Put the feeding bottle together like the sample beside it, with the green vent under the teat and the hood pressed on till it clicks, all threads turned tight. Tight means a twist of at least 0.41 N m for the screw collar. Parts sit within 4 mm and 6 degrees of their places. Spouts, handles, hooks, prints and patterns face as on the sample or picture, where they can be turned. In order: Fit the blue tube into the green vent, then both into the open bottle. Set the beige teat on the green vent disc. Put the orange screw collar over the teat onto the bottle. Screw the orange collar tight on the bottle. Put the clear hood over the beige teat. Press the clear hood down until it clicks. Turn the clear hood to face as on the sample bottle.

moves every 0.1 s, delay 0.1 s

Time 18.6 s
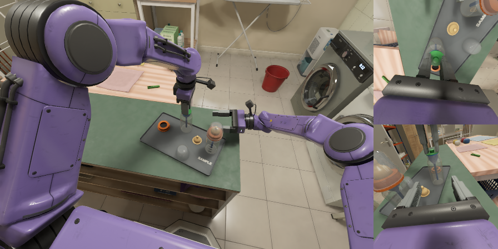C551 R529631360402514514514500599075e590568290 L501619364500600500474500403025e464521302

L506487491500498500500
L513486483500497500500
L522491473500495500500
L528502466500493500500
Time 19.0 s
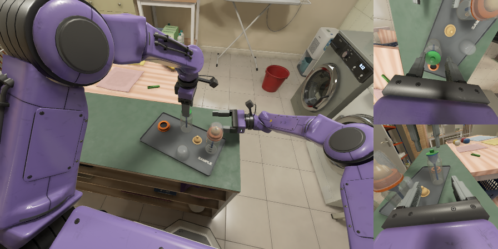C551 R530631360402514513514500599075e590568290 L505615360500600500477500403050e466518298

L527520465500492500500
L523536469500491500500
L515548477500492500500e520513504
L509550485500493500500
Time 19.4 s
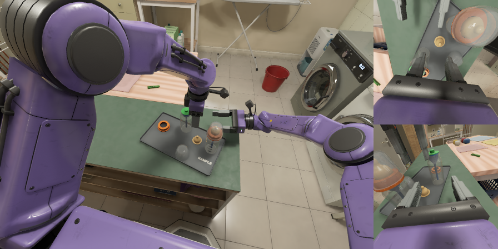C551 R529631360402514513514500599075e589568290 L512624350499600500487500401050e473519295

L503542492500495500500
L501530497500496499500e506514511
L500517499e501508508
Le499504505
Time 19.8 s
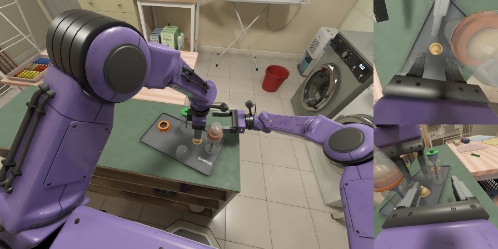C551 R529631360402514514514500599075e590568290 L513637347500600500492500400050e476524298

L500502499500500500500
hold
hold
L500500500
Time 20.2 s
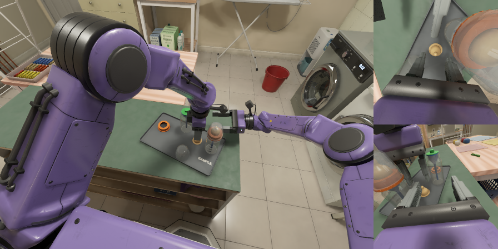C551 R529631360402514514514500599075e590568290 L513637347500600500492500400050e476524299

L500501500500500500473
L500504500
L500508500
L500512500
L500515501
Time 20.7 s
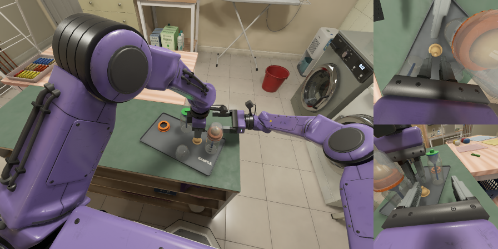C551 R529631360402514514514500599075e590568290 L514639347500600500492500400023e477526300

L500516501
L500514500
L500511500
hold
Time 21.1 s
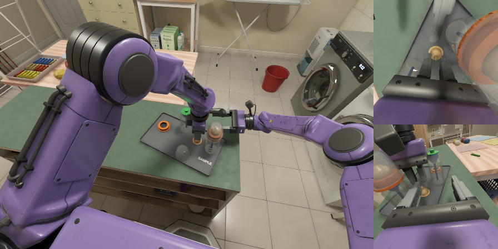C551 R529631360402514514514500599075e590568290 L514644347500600500492500400023e478528301

hold
L500501500500500500486
hold
hold
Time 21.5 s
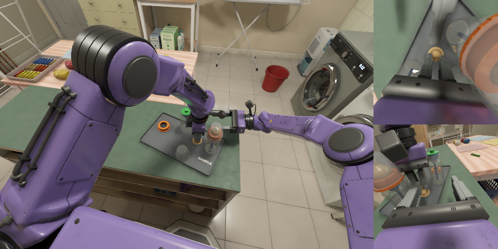C551 R529631360402514514514500599075e590568290 L514644347500600500492500400010e478529301

hold
L500498500
L500494500
L500487500
L500479500500501500500
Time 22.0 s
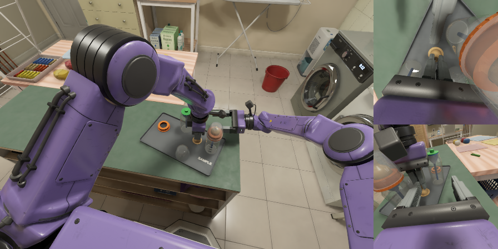C551 R529631360402514513514500599075e590568290 L514642347500600500492500400010e478528301

L499470500500503500500
L498461501500507500500
R497500500 L496453503500513500500e478478490
R491501501 L495448505500519500500e473478492
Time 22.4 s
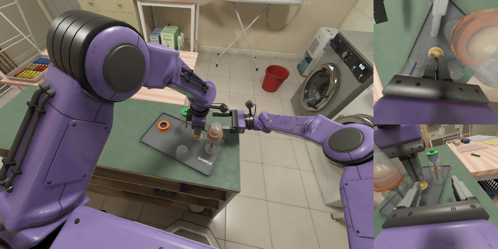C551 R529631360402514513514500599075e589568290 L513631348500600500485500401010e474522297

R481503503 L492446510500524500500
R470504505 L489447515500527500500
R461506506 L484453521500529500500
R455507507 L481462527500529500500
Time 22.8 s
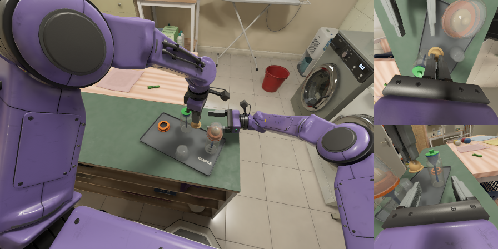C551 R521632361402514513513500599075e585570291 L510614352500600501458501409010e464516296

R453507507 L478475530500527500500
R452507507e470509506 L478488530499523501500
R456506506500501500487 L481499526500518501500
R462506505 L487504518500512501500
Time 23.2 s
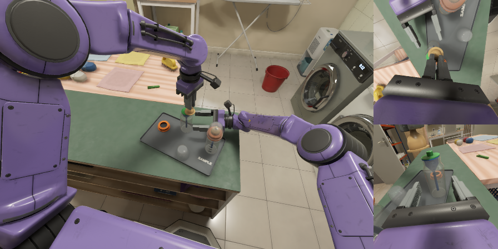C551 R504635364402514514514500599062e576573293 L503608362500600500433500426010e457518301

R471504504 L492505510
R481502503 L497503504500503500500
R489501501501500500495
hold
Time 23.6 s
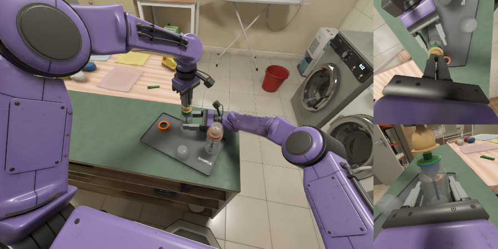C551 R498636365402514514514500599057e571576294 L501609364500600500430500429010e456520303

R498500500500500500496 L500500500
hold
R500500500500500500494
hold
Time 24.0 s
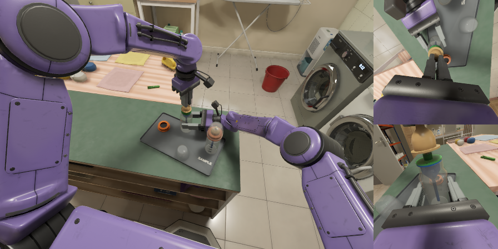C551 R498636365402514514514500599055e571576294 L501609364500600500430500429010e455520303

R500500500500500500494
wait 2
L500502500
L500505501
L500507501
L500508500
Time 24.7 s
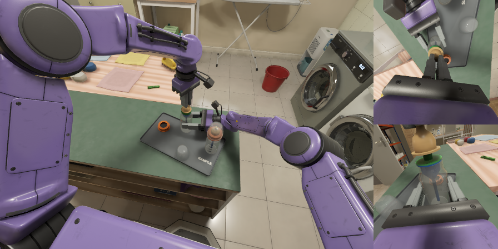C551 R498636365402514514514500599055e571576294 L501611364500600500430500429010e456520304

L500507500
L500506500
hold
hold
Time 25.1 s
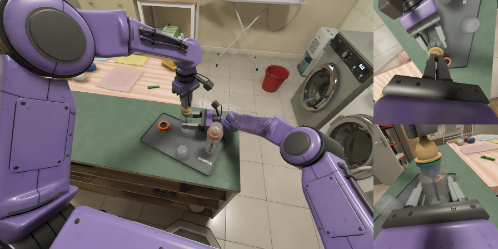C551 R498636365402514514514500599055e571576294 L501613364500600500430500429010e456521304

hold
hold
L500500499500500500513
hold
hold
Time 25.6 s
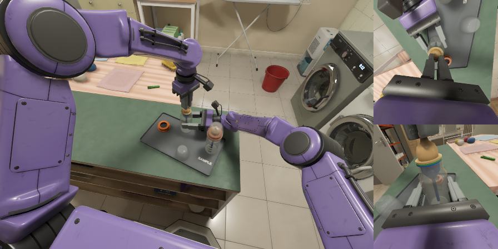C551 R498636365402514514514500599055e571576294 L501613364500600500430500429023e456521304

hold
L499498500
L499494500
L494490501500500500540
L488489502500500500540
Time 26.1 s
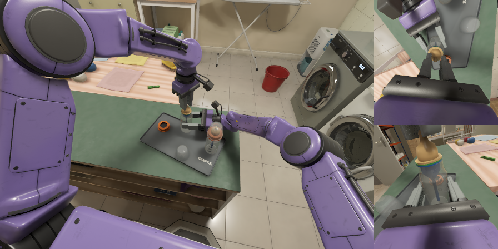C551 R498636365402514514514500599055e571576294 L501612364500600500430500429026e456520303

L478494504500500500524e482496499
L468504505
L460519505
L455535505
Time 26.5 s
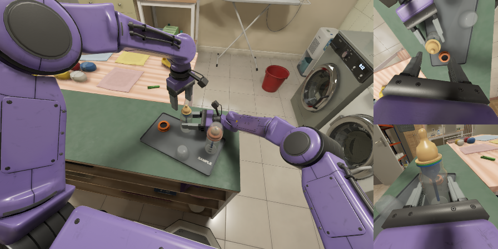C551 R498636365402514514514500599055e571576294 L494611365500600500430500429065e449519304

L456548504
L460556503
L467557501e487520517
L474553499
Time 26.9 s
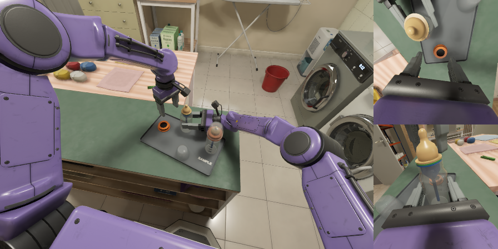C551 R498636365402514514514500599055e571576294 L478628367500600500430500429065e444524308

L482544499
L490532499
L495520500
hold
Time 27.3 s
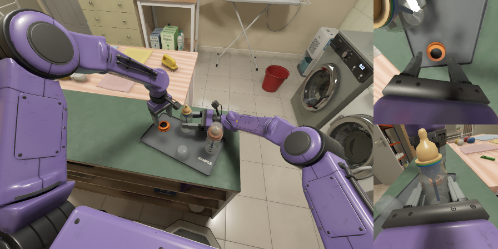C551 R498635365402514514514500599055e571576294 L474640366500600500430500429065e443529312

hold
L500501500
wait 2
L500502500
L500505500
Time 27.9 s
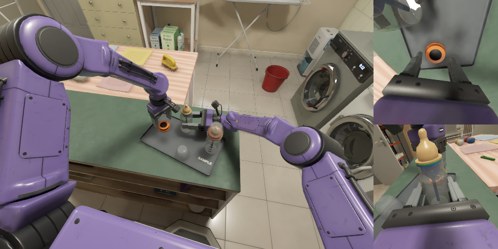C551 R498635365402514514514500599055e571576294 L473642367500600500430500429065e443530313

L500510500
L501514499500499500500
L501516499
L500516500
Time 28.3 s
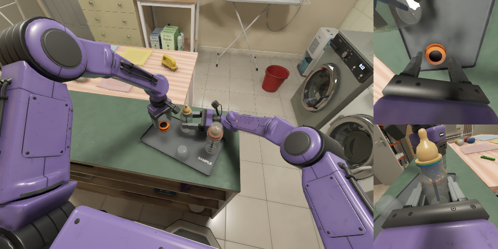C551 R498635365402514514514500599055e571576294 L474645366500600500430500429065e445532314

L500513500
L500509500
L500505500
hold
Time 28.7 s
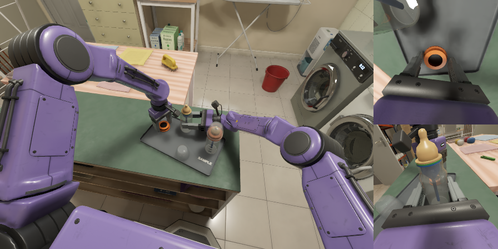C551 R498635365402514514514500599055e571576294 L474649366500600500430500428065e445534315

hold
hold
L500500500500500500485
hold
hold
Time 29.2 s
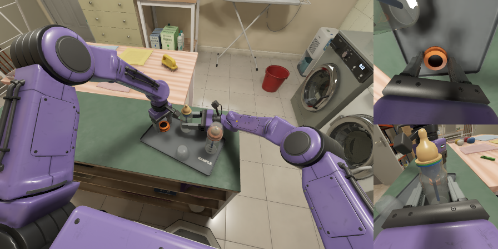C551 R498635365402514514514500599055e571576294 L474649367500600500430500428053e445534315

hold
L500498500
L500493500
L501484500500498500500
L503472500500496500500
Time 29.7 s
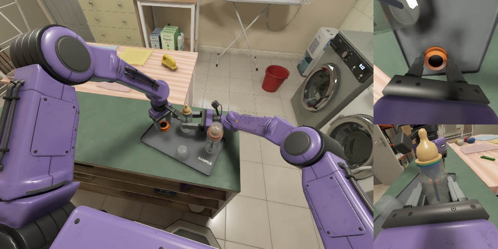C551 R498635365402514514514500599055e571576294 L474648366500600500430500428053e445533315

L506458499500492500500e496477485
L509446499500489500500
L514437498500486500500
L518433498500485500500
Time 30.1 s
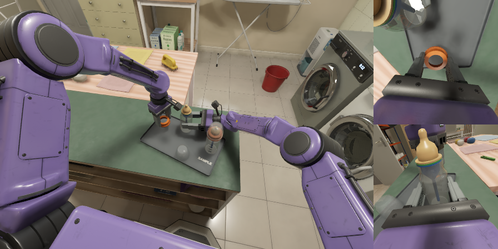C551 R498636365402514514514500599055e571576294 L476632366500600500439500421053e445524309

L524433498500484500500
L530436497500483500500e514479477
L537445497500483500500
L542459496499483500500
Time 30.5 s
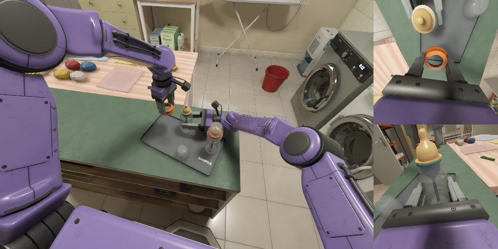C551 R498635365402514514514500599055e571576294 L485611366500600501455501411053e449516301

L543479496499484500500
L540500496499486500500
L532517497500489500500
L521527498500492499500
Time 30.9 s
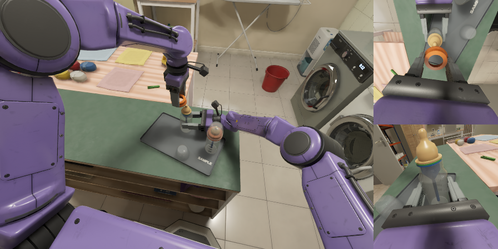C551 R498635365402514514514500599055e571576294 L497606365499600500469500405053e459517300

L511528499500494499500
L504522500
L501514500
hold
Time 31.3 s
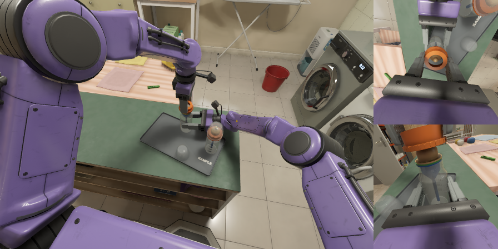C551 R498635365402514514514500599055e571576294 L501615364500600500475500403053e462520302

hold
hold
L500500500
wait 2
L500502500
L501504500
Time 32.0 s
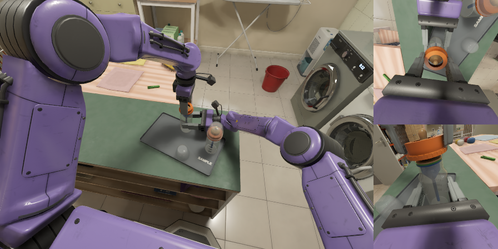C551 R498635365402514514514500599055e571576294 L501616364500600500476500403053e462520302

L500505500
L500505500
L500505500
L500505500
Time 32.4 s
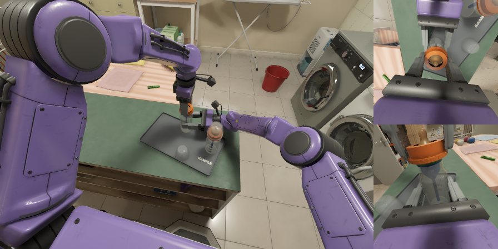C551 R498635365402514514514500599055e571576294 L501617364500600500475500403053e462521302

L500504500
hold
hold
hold
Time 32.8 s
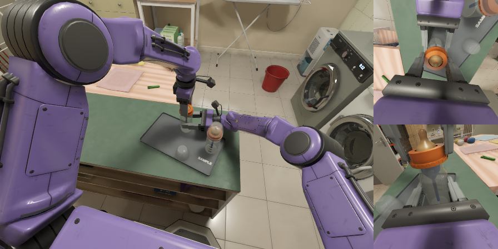C551 R498635365402514514514500599055e571576294 L501618364500600500475500403053e463521303

L500500500500499500500
L500500500500492500500
L500500500500485500500
L500501500500479500500
L500502500500477500500e507500497
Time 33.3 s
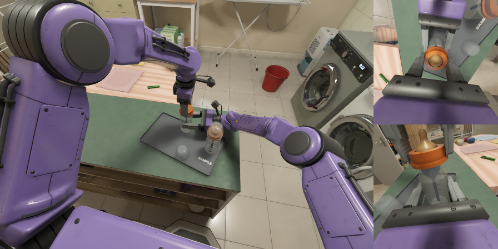C551 R498635365402514514514500599055e571576294 L501619364500600500488500401053e464521302

L500503500500476500500
L500503500500476500500
L500504500500475500500
L500503500500477500500
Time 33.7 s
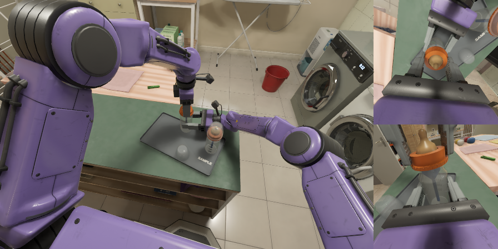C551 R498635365402514514514500599055e571576294 L501620364500600500516500401053e467521301

L500503500501483500500
hold
hold
hold
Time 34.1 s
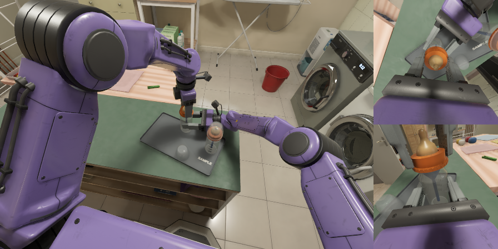C551 R498635365402514512512500599055e571576294 L501620364500600500529500404053e469521300

hold
L500501500500515500500
L500501500500532501500
L500501500500552501500e480502511
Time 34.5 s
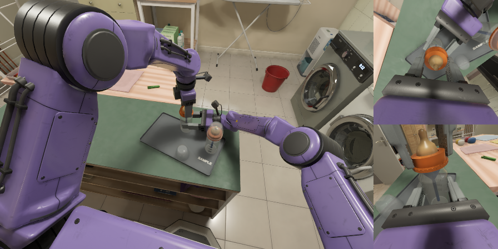C551 R498635365402513514514500599054e571576294 L501620364500600500509500400053e468521301

L500501500500563500500
L500501500500570500500
L500501500500572500500
L500501500500573500500e472509516
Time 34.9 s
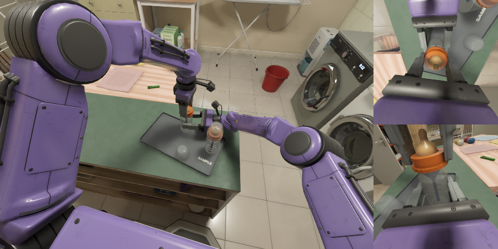C551 R498635365402514514514500599054e571576294 L501620364500600500437500422053e460523305

L500501500500573500500
L500501500500574500500
L500501500500574500500e473515516
L501501500500574500500
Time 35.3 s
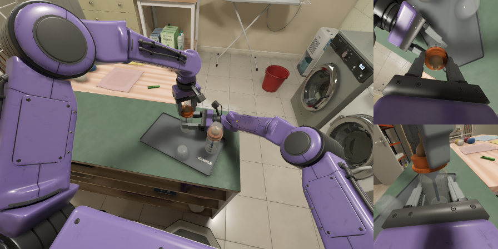C551 R498635365402514514514500599054e571576294 L501620364500600501401500484053e451526310

L501501500500573500500
L500501500500573500500e477519514
L500501500500573500500
L500501500500573500500
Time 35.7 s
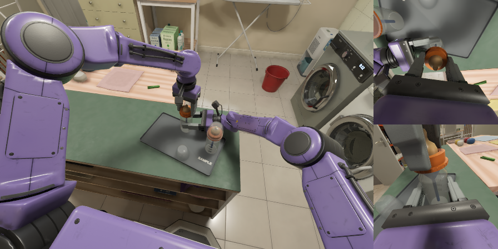C551 R498635365402513514514500599054e571576294 L501620364500600500421500562053e443532314

L500501500500573500500e481522512
L500501500500573500500
L500501500500573500500
L500501500500573500500e485522509
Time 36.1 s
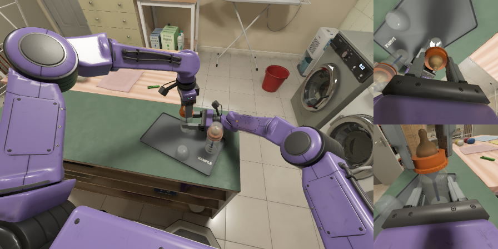C551 R498635365402514514514499599054e571576294 L501620364500600500492500600053e437538317

L501501500501573500500
L501501499501573500500
L500501499501573500500e488522507
L500501499500573500500
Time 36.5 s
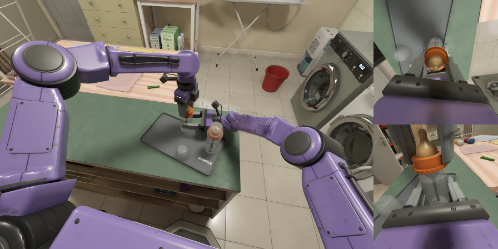C551 R498635365402514514514499599054e571576294 L501620364500600500568500574053e433545320

L500501500500573500500
L500501500500573499500e492522506
L500501499500572499500
L500501499500567499500
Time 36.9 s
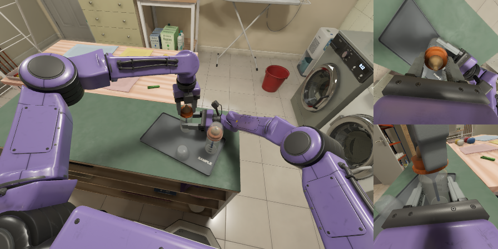C551 R498636365402514514514499599054e571576294 L501621364500600500600500490053e430552322

L500501499500558500512e495516503
L501501499500539500500
L501501500500521500500
L500500500
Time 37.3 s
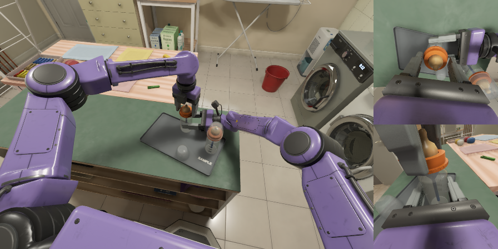C551 R498635365402514514514500599055e571576294 L501621364500600500587501450065e429556322

L500500500500500500500
L500499500500485499500
L500499500500469499500
L500500500500452500500e503489498
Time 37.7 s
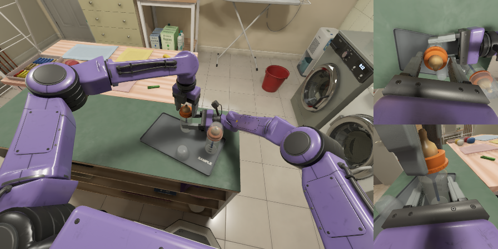C551 R498635365402514514514500599055e571576294 L501621364500600500592500461065e429555322

L501500500500442500500
L501500499500436500500
L501499500500434500500e505482495
L500499500500433500500
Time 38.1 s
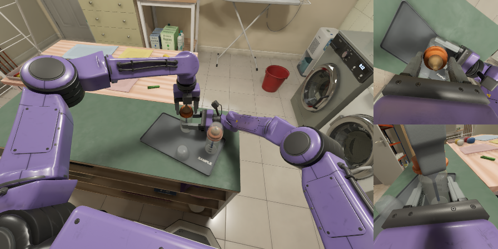C551 R498636365402514514514500599055e571576294 L501621364500600501593500537065e431550321

L500500500499432500500
L500500500500432500500e509482495
L500500500500432500500
L500500500500433500500
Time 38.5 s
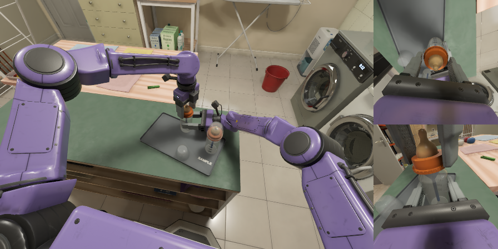C551 R498636365402514514514500599055e571576294 L502621364500600500541500591065e434544320

L500499500500433500500e511482493
L500499501500433500500
L500499501500433500500
L500500500500433500500
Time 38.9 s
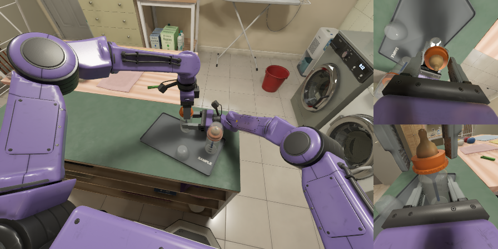C551 R498635365402514514514500599055e571576294 L502621364500600500476500597065e438537317

L499500500500433500500e515482491
L499500500500433500500
L499499501500432500500
L500500500500433500500
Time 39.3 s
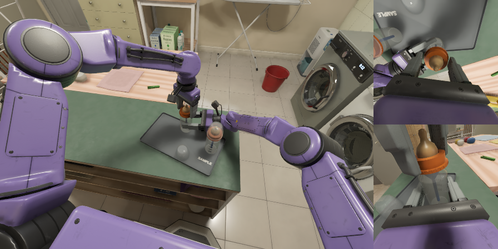C551 R498636365402514514514500599055e571576294 L501621364500600500416500554065e444531314

L500499500500433500500e519485489
L500499500500433500500
L500500500500434499500
L500500500500438500500
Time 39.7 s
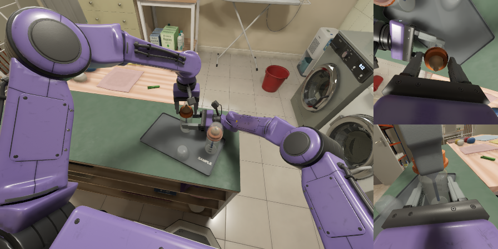C551 R498636365402514514514500599055e571576294 L501621364500600500404500472065e451527310

L500500500500447500500
L500499500500464500500
hold
hold
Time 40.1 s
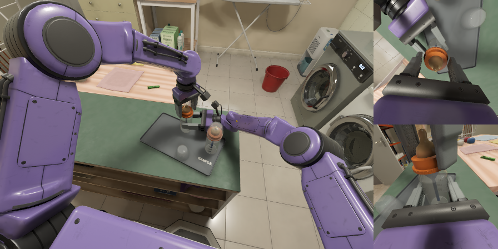C551 R498636365402514514514500599055e571576294 L501621364500600500422500438065e456524307

hold
hold
L500501500500500500481
hold
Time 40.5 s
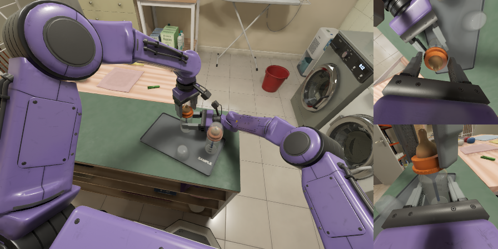C551 R498636365402514514514500599055e571576294 L501621364500600500423500437052e456524307

L499500501
hold
L499500501500502500500e496502502
L499501501501515500500e492504504
L500501500501531500500
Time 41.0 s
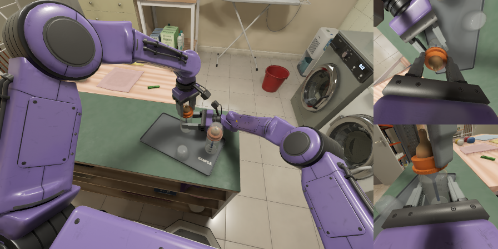C551 R498636365402514514514500599055e571576294 L501621364500600500422500437052e455524308

L500501500501547500500
L500501501500558500500
L500501501500564500500e477513513
L500501501500566500500
